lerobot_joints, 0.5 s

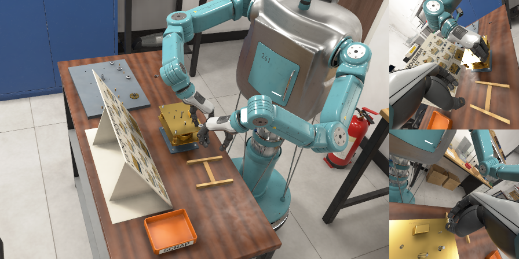R joints 84 16 -82 68 115 -77 -73, 481 -11 972, -2 3 -100, -49 87 4, 10, tips 15 34 124, 24 59 126, 6 59 124. L joints 65 25 -38 84 71 -87 -26, 558 123 1031, -1 0 -100, -42 91 0, 33, tips 16 -23 124, 21 -71 126, 4 -71 126. Torso joints 329. Base. Camera 1267 646 1892, -55 -48 -68, -73 67 12
{"right_j1.pos": 84.2, "right_j2.pos": 16.3, "right_j3.pos": -81.9, "right_j4.pos": 67.6, "right_j5.pos": 114.8, "right_j6.pos": -76.8, "right_j7.pos": -73.3, "right_grip.pos": 11, "right_thumb_x.pos": 15.4, "right_thumb_y.pos": 34.0, "right_thumb_z.pos": 123.6, "right_index_x.pos": 23.5, "right_index_y.pos": 59.1, "right_index_z.pos": 125.6, "right_middle_x.pos": 6.1, "right_middle_y.pos": 59.1, "right_middle_z.pos": 124.4, "left_j1.pos": 65.4, "left_j2.pos": 24.9, "left_j3.pos": -37.8, "left_j4.pos": 83.6, "left_j5.pos": 70.8, "left_j6.pos": -86.6, "left_j7.pos": -25.6, "left_grip.pos": 35, "left_thumb_x.pos": 15.6, "left_thumb_y.pos": -22.7, "left_thumb_z.pos": 124.4, "left_index_x.pos": 20.9, "left_index_y.pos": -71.0, "left_index_z.pos": 125.7, "left_middle_x.pos": 4.2, "left_middle_y.pos": -71.1, "left_middle_z.pos": 125.5, "t1.pos": 328.7, "forward.pos": 0.0, "left.pos": 0.0, "turn_left.pos": 0.0}

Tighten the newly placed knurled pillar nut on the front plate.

{"right_j1.pos": 88.0, "right_j2.pos": 31.3, "right_j3.pos": -91.7, "right_j4.pos": 100.6, "right_j5.pos": 80.6, "right_j6.pos": -45.7, "right_j7.pos": 2.0, "right_grip.pos": 0, "right_thumb_x.pos": 17.4, "right_thumb_y.pos": 49.8, "right_thumb_z.pos": 117.7, "right_index_x.pos": 21.6, "right_index_y.pos": 49.1, "right_index_z.pos": 122.1, "right_middle_x.pos": 5.6, "right_middle_y.pos": 53.1, "right_middle_z.pos": 121.4, "left_j1.pos": 65.5, "left_j2.pos": 24.9, "left_j3.pos": -37.8, "left_j4.pos": 83.6, "left_j5.pos": 70.8, "left_j6.pos": -86.7, "left_j7.pos": -25.5, "left_grip.pos": 35, "left_thumb_x.pos": 15.4, "left_thumb_y.pos": -21.9, "left_thumb_z.pos": 124.6, "left_index_x.pos": 20.9, "left_index_y.pos": -71.1, "left_index_z.pos": 125.9, "left_middle_x.pos": 4.2, "left_middle_y.pos": -71.3, "left_middle_z.pos": 125.6, "t1.pos": 328.7, "forward.pos": -0.1, "left.pos": -0.1, "turn_left.pos": 0.0}
